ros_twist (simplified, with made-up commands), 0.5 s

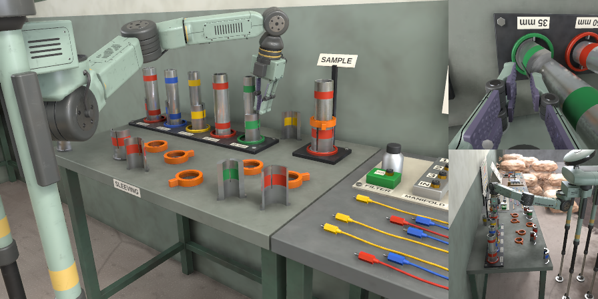R 813 -63 116, 0 21 -98, 0 98 21, 17. Base. Camera -152 -756 412, 71 62 -34, 65 -76 -5

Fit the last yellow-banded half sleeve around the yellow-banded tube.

twist: {linear: {x: 0.032, y: -0.013, z: 0.038}, angular: {x: -0.16, y: -0.18, z: 0.64}}
gripper: {position: 0.017}
cmd_vel: {linear: {x: 0.000, y: 0.000}, angular: {z: 0.000}}
